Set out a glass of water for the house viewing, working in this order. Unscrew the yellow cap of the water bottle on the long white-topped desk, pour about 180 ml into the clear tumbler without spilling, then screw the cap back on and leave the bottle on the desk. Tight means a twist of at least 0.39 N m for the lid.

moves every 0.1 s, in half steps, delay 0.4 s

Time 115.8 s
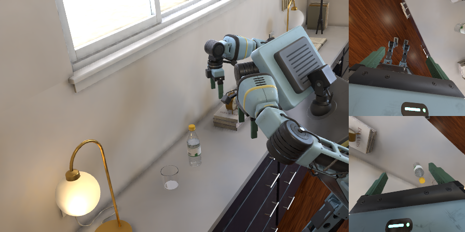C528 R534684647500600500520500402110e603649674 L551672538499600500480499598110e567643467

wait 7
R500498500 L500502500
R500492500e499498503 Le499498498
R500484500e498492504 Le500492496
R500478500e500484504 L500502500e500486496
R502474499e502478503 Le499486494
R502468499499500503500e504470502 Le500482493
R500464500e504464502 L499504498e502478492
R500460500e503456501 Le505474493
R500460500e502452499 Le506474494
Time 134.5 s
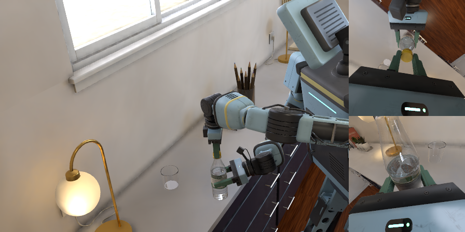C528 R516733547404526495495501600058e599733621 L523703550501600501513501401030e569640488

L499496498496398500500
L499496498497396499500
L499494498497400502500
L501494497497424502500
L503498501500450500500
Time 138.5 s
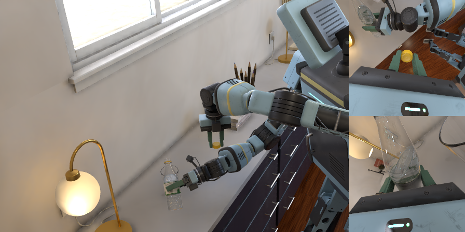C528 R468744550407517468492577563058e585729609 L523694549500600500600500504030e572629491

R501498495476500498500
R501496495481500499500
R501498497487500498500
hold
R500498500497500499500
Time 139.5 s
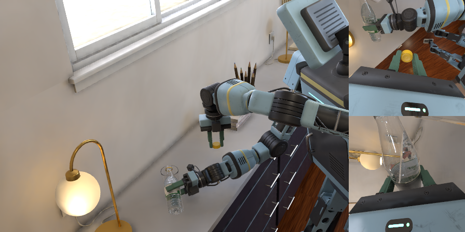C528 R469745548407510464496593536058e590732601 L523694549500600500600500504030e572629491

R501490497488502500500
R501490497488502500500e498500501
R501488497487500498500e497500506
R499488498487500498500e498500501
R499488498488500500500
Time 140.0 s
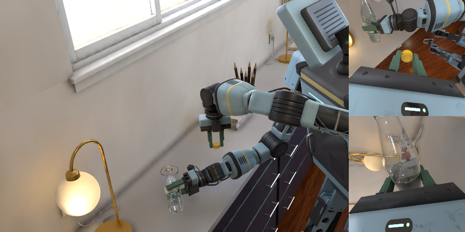C528 R469743547407507464497596528058e591732599 L523694549500600500600500504030e572629491

R501488497491500501500
R502490499491500501500
R500492500492500498500
R500494500493500500500
R500492500493500500500
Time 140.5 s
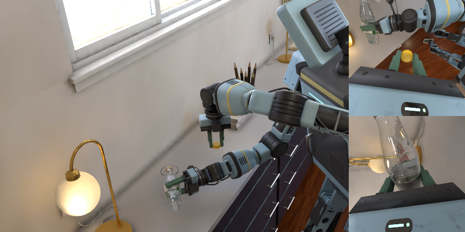C528 R469741547407505463498598518058e590732600 L523694549500600500600500504030e572629491

R502496499495500499500
R500492500496500500500
R500494500496500500500
R500496500496500500500
R500496500
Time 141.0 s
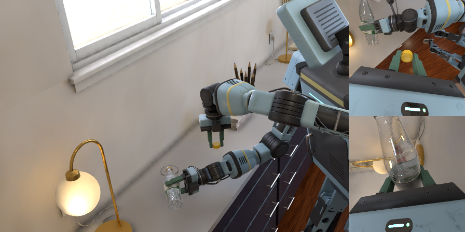C528 R469739546407503463499599511058e591732599 L523694549500600500600500504030e572629491

R500496500497500499500
hold
R500496500497500499500
hold
R500498500498500501500
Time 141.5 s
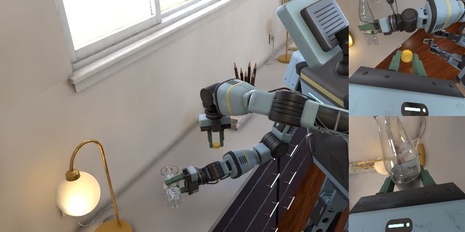C528 R469738547407502463499600508058e591732599 L523694549500600500600500504030e572629491

hold
hold
R502498499
hold
hold
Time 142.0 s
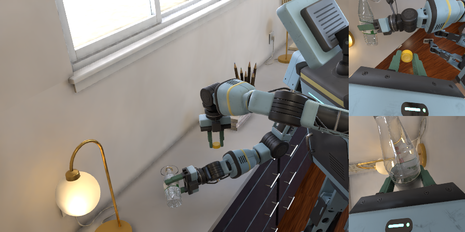C528 R469738547407502463499600506058e591732599 L523694549500600500600500504030e572629491

hold
hold
R500496500497500499500
R500494500496500500500
R500494500496500500500
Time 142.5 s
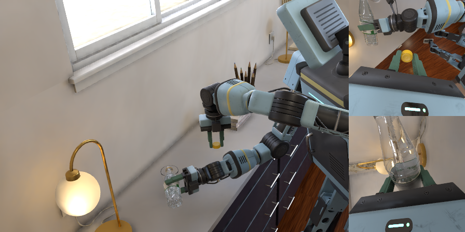C528 R469738546407502463499600506058e591732599 L523694549500600500600500504030e572629491

R500496500496500500500
R500496500497500499500
hold
hold
hold
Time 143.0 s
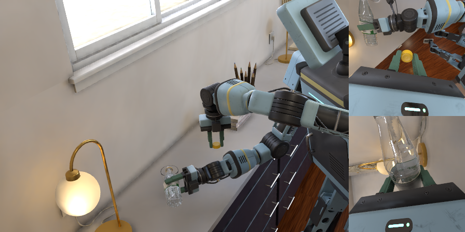C528 R469737547407501463500600503058e591732599 L523694549500600500600500504030e572629491

hold
hold
hold
hold
hold
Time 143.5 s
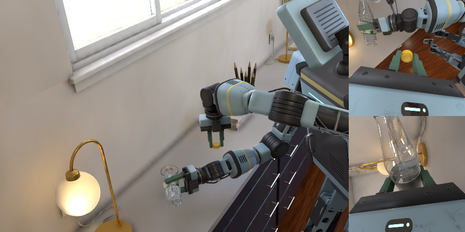C528 R469737547407501463500600503058e591732599 L523694549500600500600500504030e572629491

R500496500498500501500
R500496500497500499500
R502496499497500499500
hold
hold
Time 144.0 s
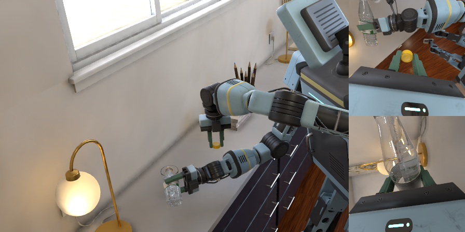C528 R469737547407501463500600502058e591732599 L523694549500600500600500504030e572629491

hold
hold
hold
hold
hold
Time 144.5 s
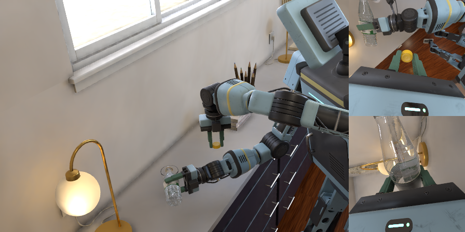C528 R469736547407501463500600501058e591732599 L523694549500600500600500504030e572629491

hold
hold
hold
hold
hold
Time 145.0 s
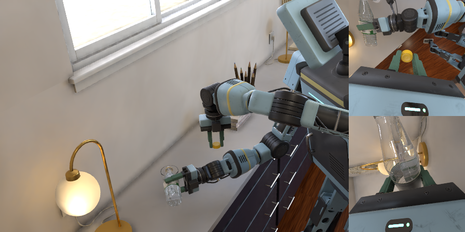C528 R469736547407501463500600501058e591732599 L523694549500600500600500504030e572629491

hold
hold
hold
hold
R499508503510500501500
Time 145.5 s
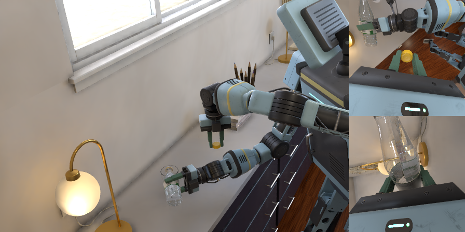C528 R469736547407501463500600501058e591732599 L523694549500600500600500504030e572629491

R500518504521500504500
R500524504530500504500
R500526504533500502500
R500524507534500503500
R500524507534498503500
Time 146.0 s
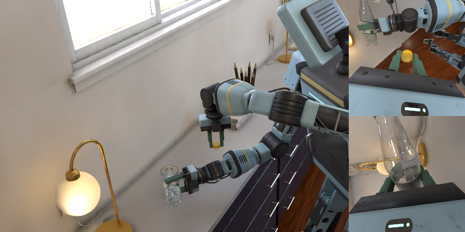C528 R469738547407502463499600509058e591732599 L523694549500600500600500504030e572629491

R500516507534498503500e485492527
R500506507533500504500e481490532
R500496507533500504500
R500492507534500503500
R498488508534498503500
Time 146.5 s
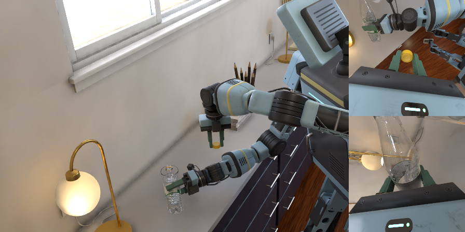C528 R469745548407511465496591541058e588731604 L523694549500600500600500504030e572629491

R499488510534498503500
R500488512534500503500
R500490512534500503500
R502490511534498503500
R506490510534498503500e482482524
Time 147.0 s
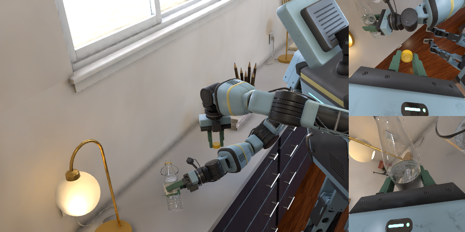C528 R468743550406518470492573568058e581726614 L523694549500600500600500504030e572629491

R520488507534500503500e491486524
R542488501534502503500e501494522
R566484494533502504500e516504523
R586484490530502504500e525512523
R597482488526502501500e531516517
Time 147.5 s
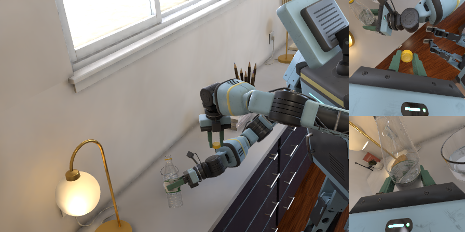C528 R470741553406524477490546588058e577722621 L523694549500600500600500504030e572629491

R599482487524504502500e533516509
R598482485523504503500e532516503
R598484483520504502500e531518498 L500502500
R589486486517502502500 L501508502
R572486489515502503500 L501510502
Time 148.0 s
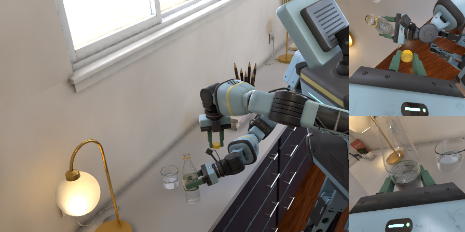C528 R493737551405527486491519598058e584724627 L523694549500600500600500504030e572629491

R551490492513502502500 L501516502
R534492494508502502500 L501518502
R516494495 L499516503
R505498497 L498512501
hold
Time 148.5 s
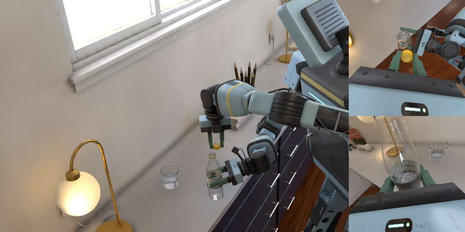C528 R515733548404527493493502600058e591728626 L523696550500600500600500504030e572630491

hold
hold
R481502504495500499500
R459506505490498499500e482490506
R439510507483498498500e474486508
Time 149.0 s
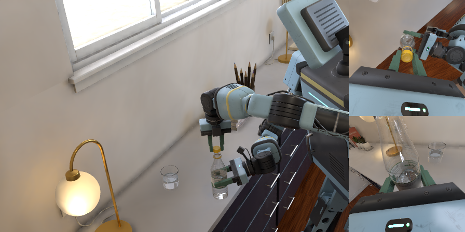C528 R517733548404526494494501600058e592729625 L523699550500600500600500504030e572631491

R426512508478498499500e473486506
R412514511476498498500e473484502
R403514512473496497500e470482496
R400514511471496498500e468484493
R403518512469498499500e469486486
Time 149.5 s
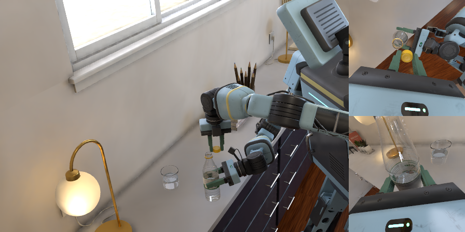C528 R502736549404526489492515599058e587727626 L523699550500600500600500504030e572631491

R411516510467498498500
R424512504466496497500
R443514501465498495500
R459510496464500498500
R479510491464500498500
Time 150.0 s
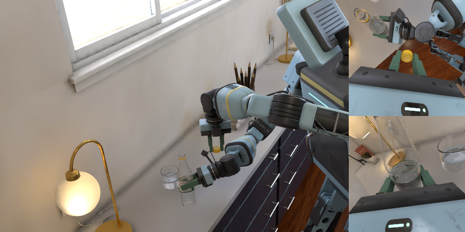C528 R478739551405524480490540591058e580723623 L523698550500600500600500504030e572631491

R494512490463500496500
R498508489463500496500
R501506490466500497500
R503506489466500497500
R502504492463502496500
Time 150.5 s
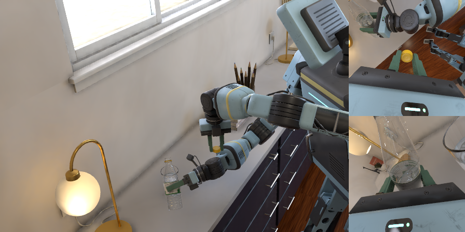C528 R468743550406519470492571570058e580725615 L523699550500600500600500504030e572631491

R500500493464502498500
R501498495466500497500
R501494495465500495500
R501486497465500495500
R500482496468502497500
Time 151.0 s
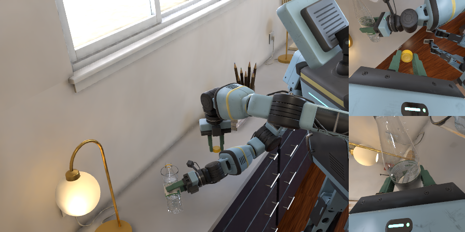C528 R469744547407512465495590543058e586730607 L523699550500600500600500504030e572631491

R500480496474502499500
R501484497481500499500
R500488500487500498500
hold
R502496499498500501500
